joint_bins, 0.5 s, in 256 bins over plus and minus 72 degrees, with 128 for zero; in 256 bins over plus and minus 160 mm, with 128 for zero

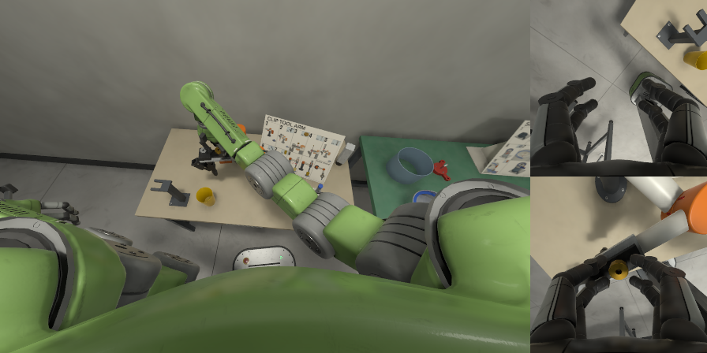R joints -37 37 34 34 49 -133 -154, 543 153 1071, 0 0 -100, -50 -87 0, 31, tips 18 -23 147, 18 24 147, -18 24 147, -18 -24 147. L joints 66 -1 78 42 106 164 156, 266 616 1119, 1 0 -100, 44 -90 0, 65, tips 18 40 146, 18 -40 146, -18 -40 146, -18 40 146. Torso joints 844. Base. Camera 96 -2 1671, 45 -4 -89, -9 -100 0

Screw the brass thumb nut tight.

128 128 127 128 127 129 127 23 128 135 128 128 123 128 128 123 128 128 134 127 128 128 128 128 128 128 128 132 128 128 128 128 128 128 128 128 128 128 128 128 128 128 128 128
